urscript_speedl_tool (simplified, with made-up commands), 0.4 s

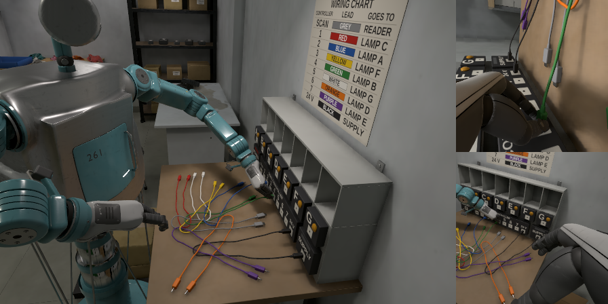R -181 397 429, -6 85 52, 97 -8 24, 96, tips 15 -12 123, 21 106 124, 4 106 125. L 180 631 880, 67 74 7, -11 1 99, 0, tips 21 -37 124, 16 -58 125, 7 -45 63. Base. Camera 692, 1 46 89, 100 -3 0

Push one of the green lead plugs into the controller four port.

right: speedl(in_tool([0.000, 0.000, 0.000, 0.00, 0.00, 0.00]), a=5)
right: rq_move(0)
right: set_thumb([0.000, 0.000, 0.000])
right: set_index([0.000, 0.000, 0.000])
right: set_middle([0.000, 0.000, 0.000])
left: speedl(in_tool([-0.009, 0.007, 0.007, 0.00, 0.00, 0.00]), a=5)
left: rq_move(255)
left: set_thumb([0.000, 0.000, 0.000])
left: set_index([0.000, 0.000, 0.000])
left: set_middle([0.000, 0.000, 0.000])
set_base([0.000, 0.000, 0.000])
